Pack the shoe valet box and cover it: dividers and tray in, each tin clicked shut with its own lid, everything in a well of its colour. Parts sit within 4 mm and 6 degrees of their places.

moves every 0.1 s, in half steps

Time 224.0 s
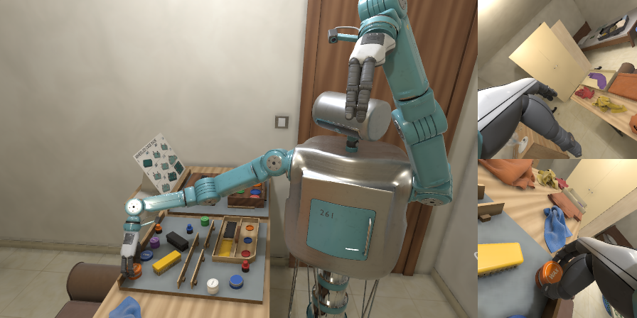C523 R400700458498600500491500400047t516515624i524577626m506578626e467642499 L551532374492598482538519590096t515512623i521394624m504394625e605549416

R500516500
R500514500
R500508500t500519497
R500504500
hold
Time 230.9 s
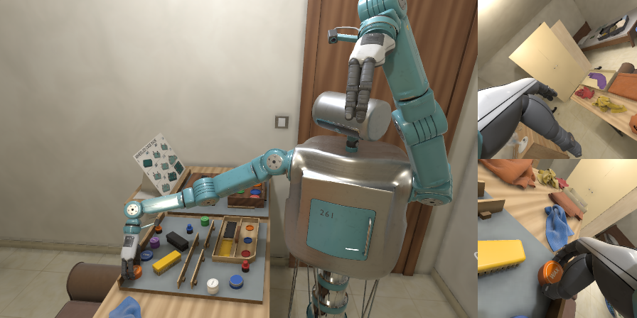C523 R400703458500600500491500400047t516516625i524577626m507578625e466641496 L551533374492598482538519590096t515512623i521394624m504394625e605549416

R500470500i499490498
R500452500
R500438500
R500426500
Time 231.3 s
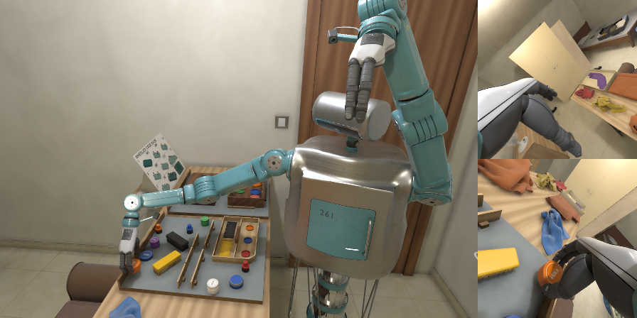C523 R400693458500600500491500400046t516515625i524576625m507578625e466641501 L551533374492598482538519590096t515512623i521394624m504394625e605549416

R499424502
R500430500
R500450500
R500478500
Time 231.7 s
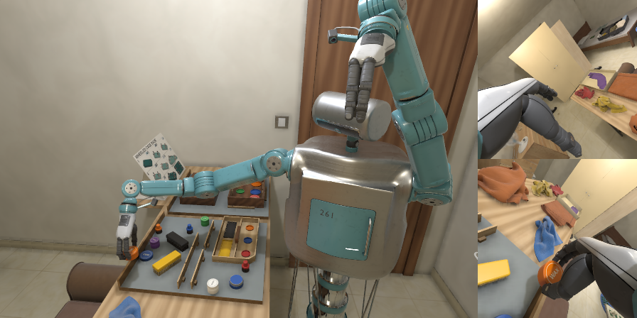C523 R400679458500600500491500400046t516515625i524576625m507578625e465637504 L551533374492598482538519590096t515512623i521394624m504394625e605549416

R500496500
hold
hold
hold
B499499496
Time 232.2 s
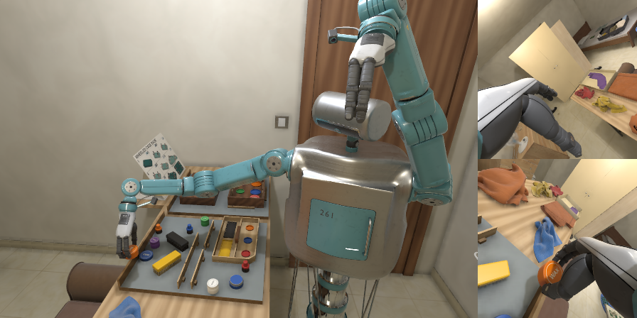C523 R400679458500600500491500400046t516515625i524576625m507578625e465637504 L551533374492598482538519590096t515512623i521394624m504394625e605549416

B496497485
B491495471
B487493456
B484491444
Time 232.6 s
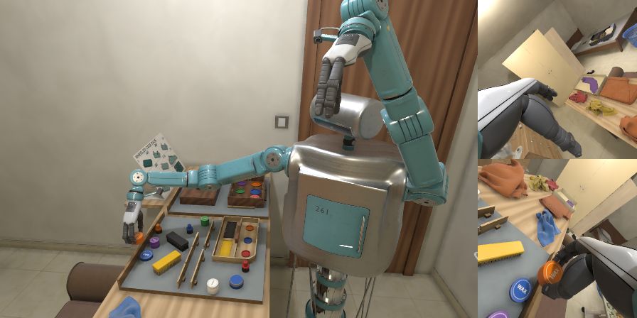C523 R398679483500600500481500402046t516515625i524576625m507578625e467637518 L540533384490598483548519586096t515512623i521394624m504394625e599549419

B481489436
B479488431
B479488430
B481489433
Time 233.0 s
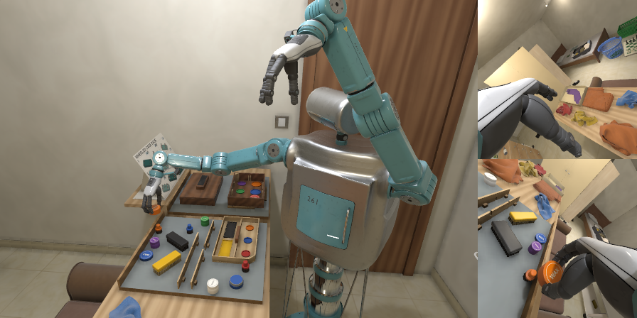C523 R403679535500600500461500408046t516515625i524576625m507577625e477637553 L521533408487598485564519574096t515512623i521394624m504394625e586549429

B483490439
B485492449
B489494462
B493496477
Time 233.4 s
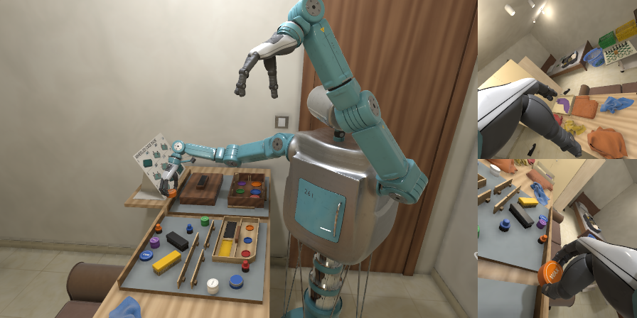C523 R412679568500600499448499414046t516515625i524576625m507577625e490637578 L511532426485598487574520564096t515512623i521394624m504394625e578549438

B497498491
hold
hold
hold
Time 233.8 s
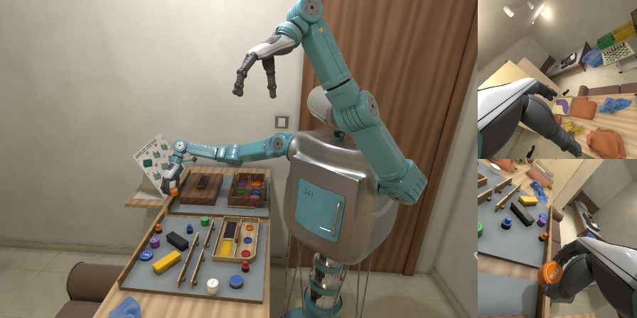C523 R413679569500600500448500415046t516515625i524576625m507577625e492637581 L510533426485598488575519564096t515512623i521394624m504394625e577549439

hold
hold
hold
R501500504
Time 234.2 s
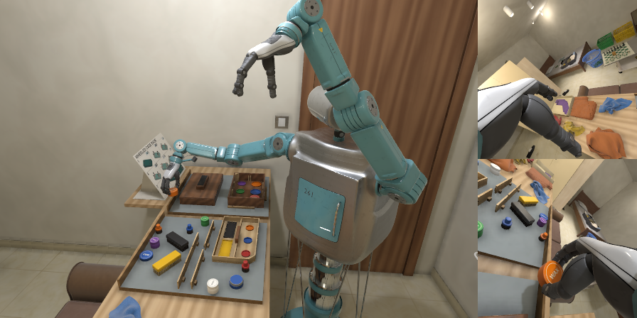C523 R413679569500600500448500415046t516515625i524576625m507577625e492637581 L511533426485598488575519564096t515512623i521394624m504394625e577549439

R508500526
R517502555500502500500
R529504582500504500500
R536504597500504500500
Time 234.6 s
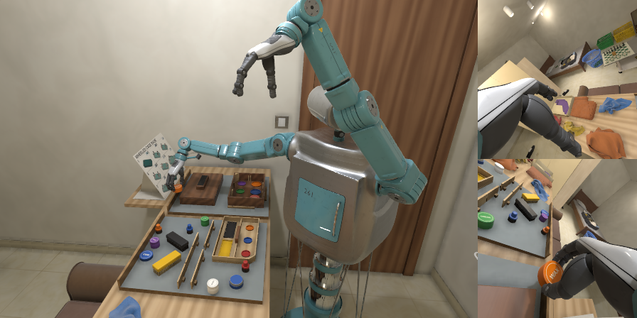C523 R417679582500600499446499416046t516515625i524576625m507577625e494635585 L510533426485598488575519564096t515512623i521394624m504394625e577549439

R541502601500504500500
R546504599
R551504596503504499500
R557504594503504499500
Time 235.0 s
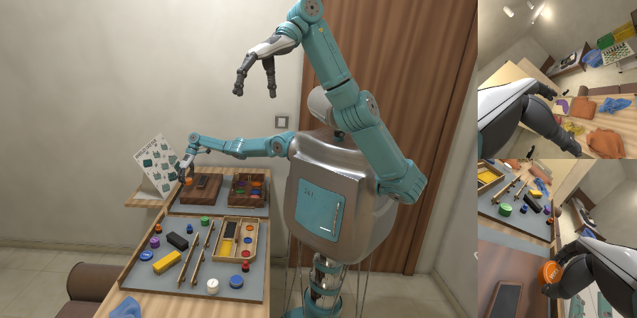C523 R426680601500600499444499417046t516515625i524576625m507577625e499632591 L510533426485598488575519564096t515512623i521394624m504394625e577549439

R564504592503504499500
R569504587501506498500
R578504582501506498500
R583502573501504498500
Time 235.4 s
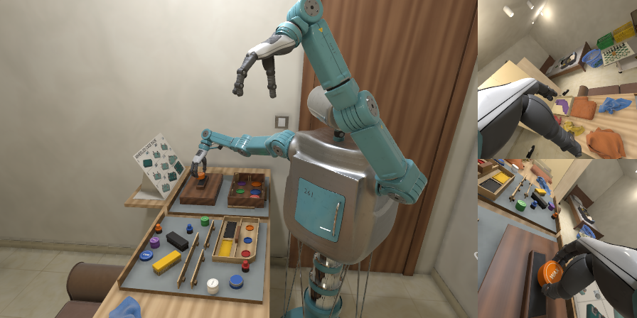C523 R443681621500600499441499419046t516515625i524576625m507577625e506631598 L510533426485598488575519564096t515512623i521394624m504394625e577549439

R589502567503504499500
R594504560503506499500
R600504554
R601504543501504498500
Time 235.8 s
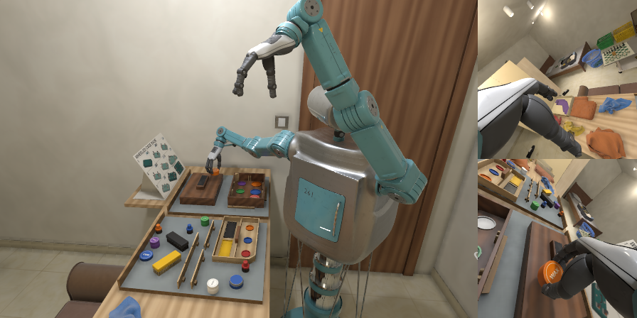C523 R463681634500600500438500421046t516515625i524576625m507577625e520635604 L511533426485598488575519564096t515512623i521394624m504394625e577549439

R605506534501506498500
R607506526500506500500t500520496i499491499m500490497
R610506519500504500500
R610508513501504498500e590524497
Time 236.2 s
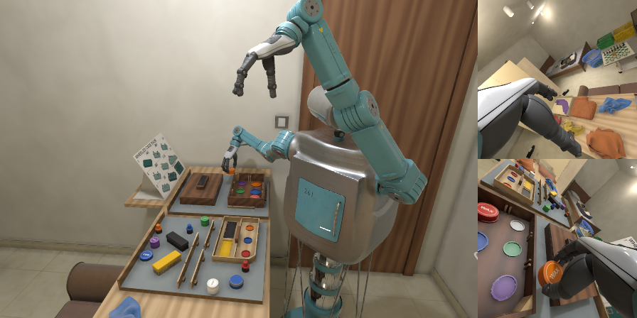C523 R486682639500600500435500424046t515516624i524576626m507578625e539642605 L511533426485598488575519564096t515512623i521394624m504394625e577549439

R609508504501504498500e597516495
R609506497498504499500e601508490
R610506494498504499500
R607506490500504500500
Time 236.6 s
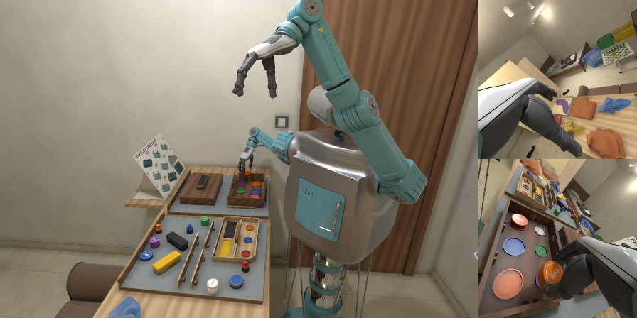C523 R509684638500600500433500426046t515516624i524576626m507578625e560645603 L511532426485598488575520564096t515512623i521394624m504394625e577549439

R591504487
R570502488498502499500
R539502492
hold
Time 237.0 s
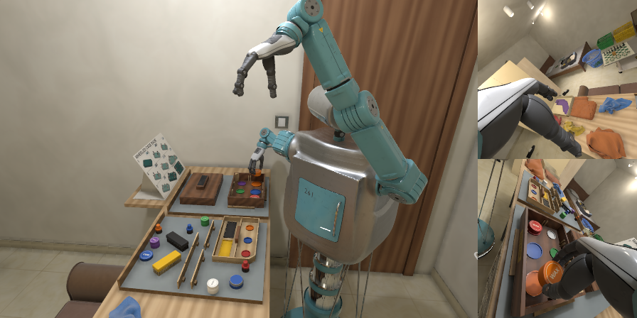C523 R522684636500600500432500427046t515516624i524576626m507578625e571647598 L511533426485598488575519564096t515512623i521394624m504394625e577549439

hold
hold
R500500500
R500506500501500498500
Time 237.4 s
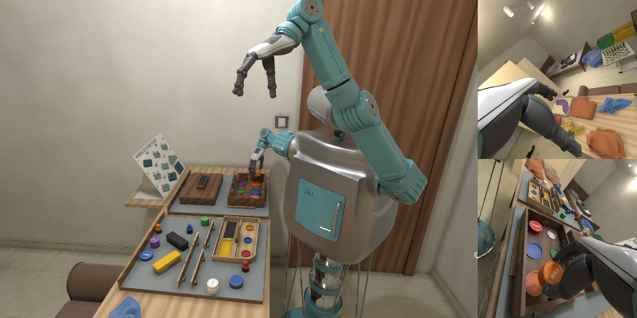C523 R522685636500600500432500427046t515516624i524576626m507578625e571647598 L511533426485598488575519564096t515512623i521394624m504394625e577549439

R500534500506500494500
R500562500511500491500t502519497
R501564498512500489500
R499550497510500491500
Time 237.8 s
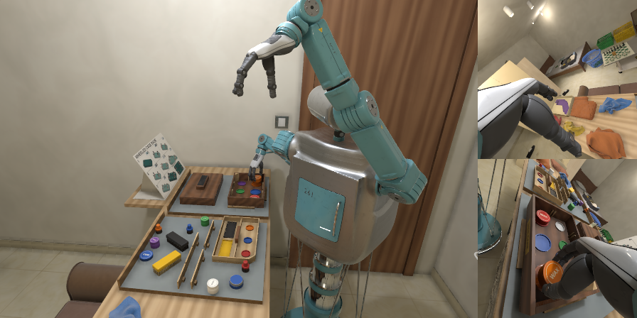C523 R522696636507600507432510427046t515516624i524576626m507578625e571650596 L511533426485598488575519564096t515512623i521394624m504394625e577549439

R499532497506500494500
R499518497
R493508495
R492506493499500502500
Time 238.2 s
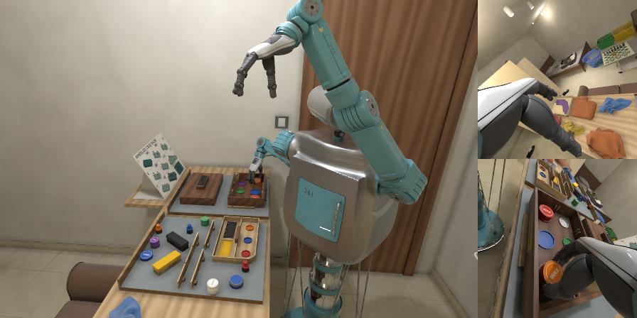C523 R521700636508599509432512427046t515515624i524576626m507578625e571652595 L511533426485598488575520564096t515512623i521394624m504394625e577549439

R496506494493500508500
R502506501487500513500
R504506506487500513500
R504506506490500509500
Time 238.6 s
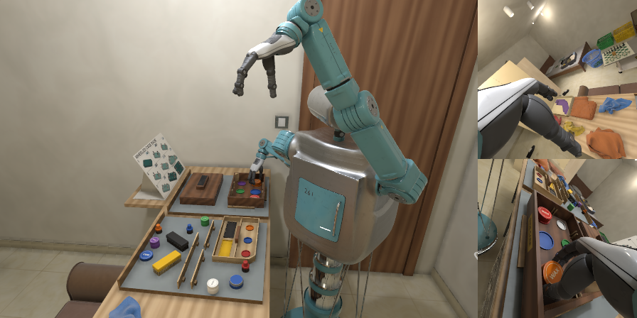C523 R521701636501600501432501427046t515515625i524576626m507577625e569652595 L511532426485598488575520564096t515512623i521394624m504394625e577549439

hold
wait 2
Rt501510499i500496500m500495499
R502498501t500499500i500499500m500499500
Ri500501500m500501500
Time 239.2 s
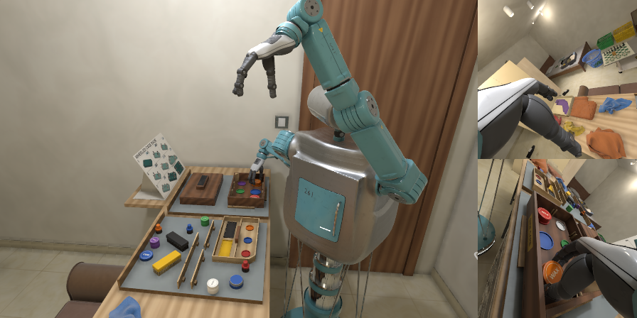C523 R521701636500600500432500427048t516514625i524577626m507578625e569652595 L511533426485598488575519564096t515512623i521394624m504394625e577549439

R500496500t500499500i500502500m500502500
R500494500t500499500i500503500m500503500
R500486500t500498500i500503500m500503500
R500466500t500494500i500507500m500506500
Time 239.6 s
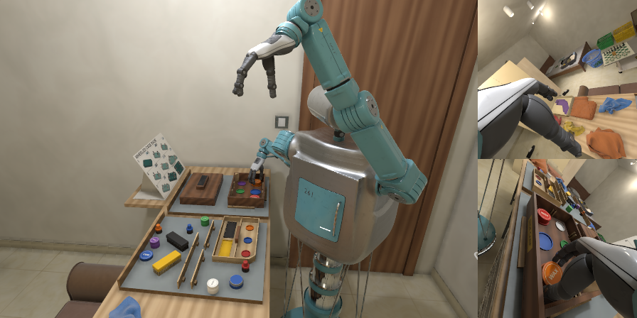C523 R522699636500600500432500427053t515512625i524579626m507581625e569651596 L511533426485598488575519564096t515512623i521394624m504394625e577549439

R494446498t500495500m500505500
R470444481500498500500t500497500
R441454463500496500500e495494507
R419476447498494499500e484502505
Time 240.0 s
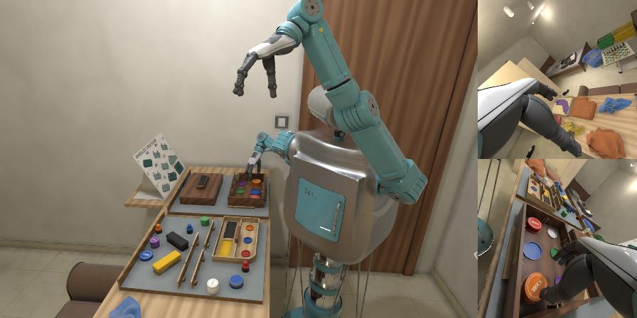C523 R515689632500600501433500426062t515508625i524585626m507585625e570649597 L511532426485598488575520564096t515512623i521394624m504394625e577549439

R413492440498494499500
R410500437499494502500
R410500435499492502500
R413500432500492500500
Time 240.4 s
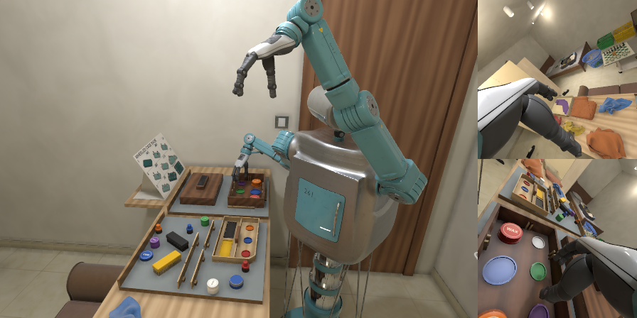C523 R496688619500600500437500423062t515508625i524585626m507585625e562653597 L511533426485598488575520564096t515512623i521394624m504394625e577549439

R414500430500494500500
R414502430499494502500
R417502429499492502500
R420504426499492502500
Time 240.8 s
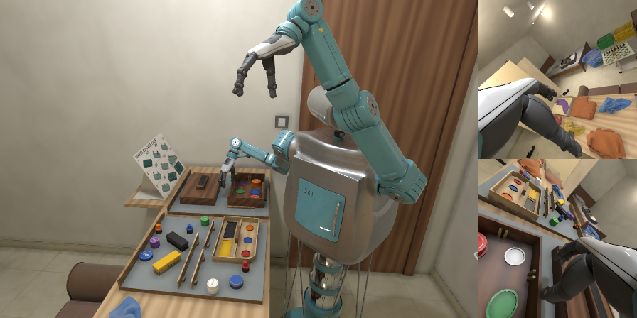C523 R478688604500600500441500419062t515508625i524585626m507585625e551656596 L511533426485598488575520564096t515512623i521394624m504394625e577549439

R422504425500494500500
R423506423498494499500
R424506421497492501500
R426508420499492502500
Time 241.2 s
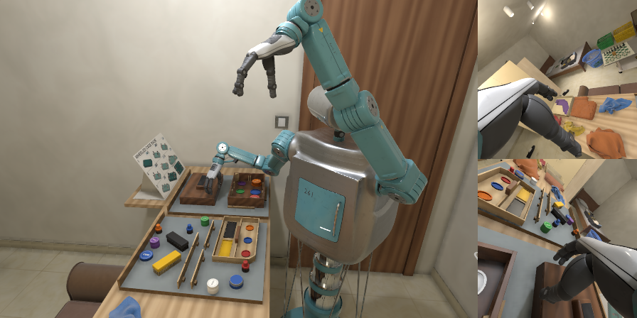C523 R464689589501600500444500417062t515508625i524585626m507585625e538657594 L511533426485598488575520564096t515512623i521394624m504394625e577549439

R427506418499494502500
R429506416499494502500
R432506415500492500500
R435504412500492500500
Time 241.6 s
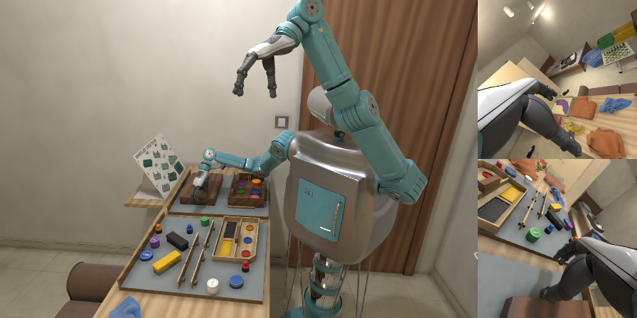C523 R446691569501600500450501414062t515508625i524585626m507585625e524657590 L511533426485598487575520564096t515512623i521394624m504394625e577549439

R435504412499494502500e434500465
R436504410499494502500
R439504407499492502500
R442502406499492502500
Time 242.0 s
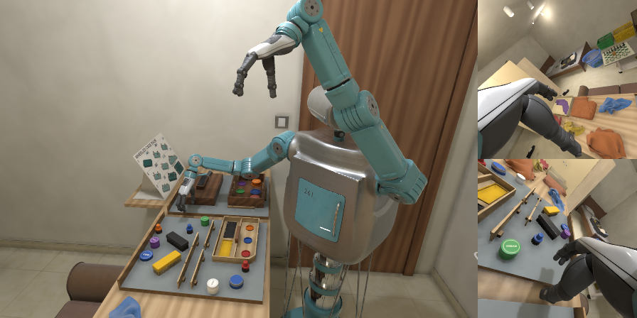C523 R433692550501600501454501411062t515508625i524585626m507585625e509656583 L511533426485598487575520564096t515512623i521394624m504394625e577549440

R443502406499494502500
R446500405497494501500
R447500403498494499500
R450500400500492500500
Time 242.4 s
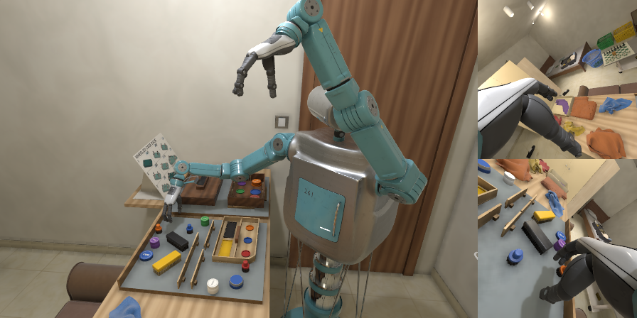C523 R421692529501600500459501409062t515508625i524585626m507585625e495653570 L511532426485598487575520564096t515512623i521394624m504394625e577549440

R452498401499492502500
R454498400499494502500
R456498400499494502500
R462496413499494502500
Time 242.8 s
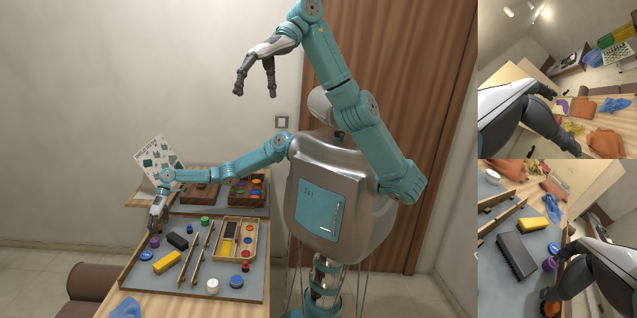C523 R411692508501600501464501407062t515508625i524585626m507585625e484648551 L511532426485598487575520564096t515512623i521394624m504394625e577549440

R472496433499496502500
R485498463
R494498487
hold
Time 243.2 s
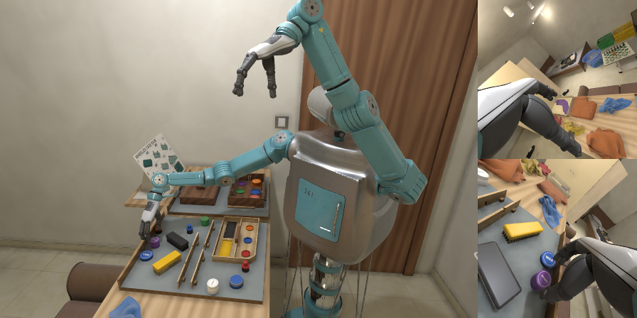C523 R407691499500600501465501406062t515508625i524585626m507585625e480643541 L511533426485598488575520564096t515512623i521394624m504394625e577549440

hold
R501512503498498499500t500503500i499499500m500497501
R502522505t500505500i499496500m500495501
R501532504m500495500
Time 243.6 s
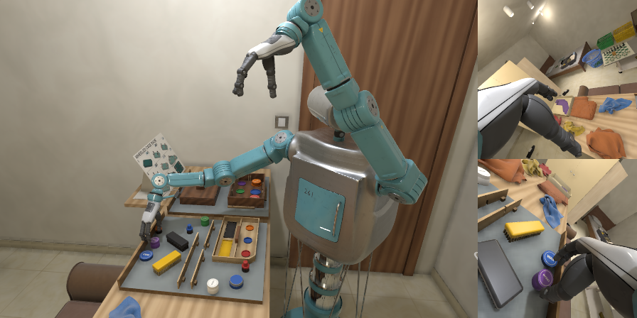C523 R407693499500600500466500406059t515510625i524584626m507583626e480643541 L511533426485598488575519564096t515512623i521394624m504394625e577549439

R499538502t500504500i500496500m500495500
R500534500t500504500i500496500m500494500
R500526500i500495500
R500516500t500504500i500495500m500494500
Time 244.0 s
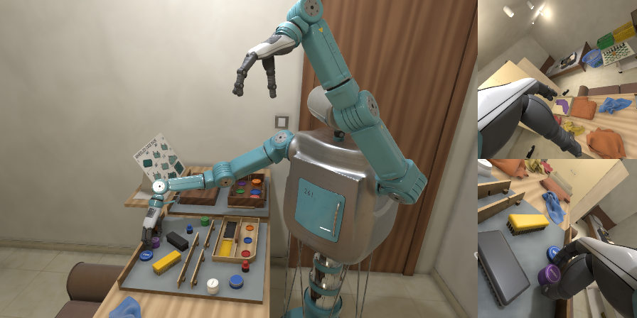C523 R407701500500600500466500406048t516514625i524579626m507576626e480643539 L511533426485598488575519564096t515512623i521394624m504394625e577549439

Rt500504500i500495500m500494500
Rt500504500i500494500m500494500
Rt500504500i500494500m500494500
Rt500505500i500494500m500494500
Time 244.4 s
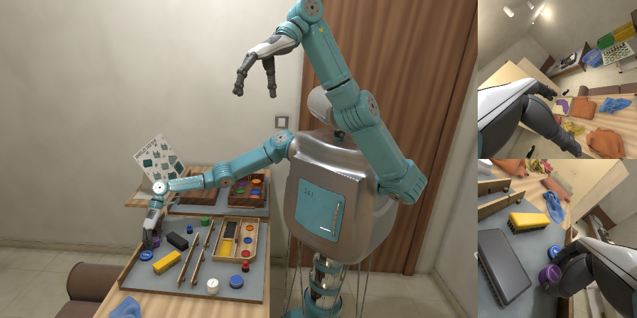C523 R407701500500600500466500406038t516518625i523572626m507570626e480643539 L511533426485598488575519564096t515512623i521394624m504394625e577549440

Rt499500500i500493500m500499500
Ri500493499
Rt500503499i500498499m500497499
Rt501511498i500497499m499494498
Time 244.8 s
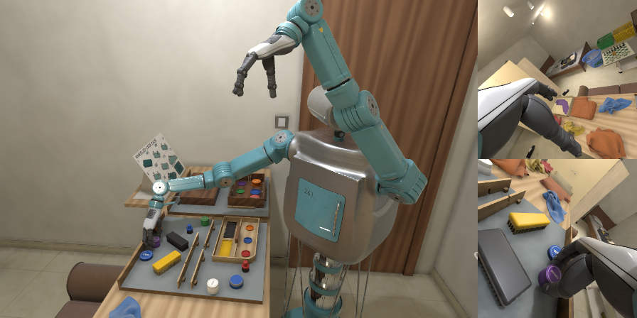C523 R407701500500600500466500406036t515517625i524567626m507569626e480643539 L511533426485598488575519564096t515512623i521394624m504394625e577549439

Rt502517497i499496499m499492498
Rt501515498
Ri499494499
R500498500i499493498m500492497
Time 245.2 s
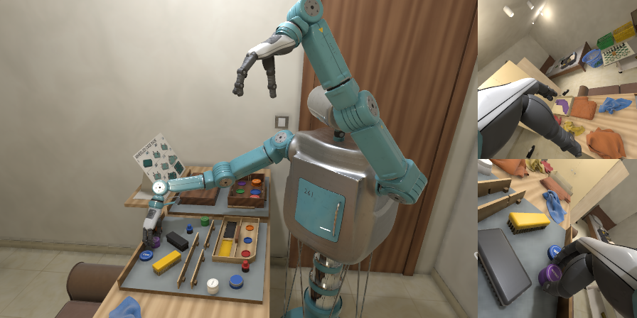C523 R407701500500600500466500406033t515520625i524568626m506568626e480643539 L511533426485598488575519564096t515512623i521394624m504394625e577549440

R500494500t501514497
R500488500
R500480500t501515497
R500472500
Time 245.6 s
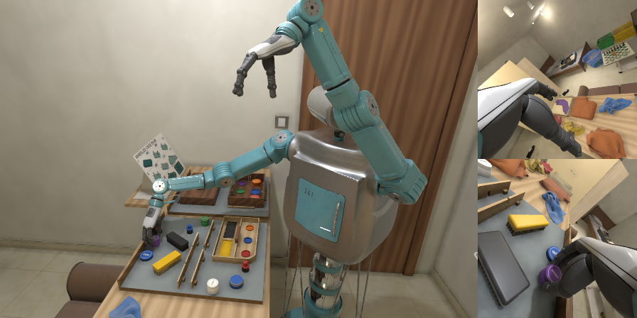C523 R407699500500600500466500406033t515520625i524568625m506567626e481644540 L511533426485598488575519564096t515512623i521394624m504394625e577549440

R502458505t501516497m500492497
R508448513t501518496i499492498m500491497
R527458543500502500500
R547478571
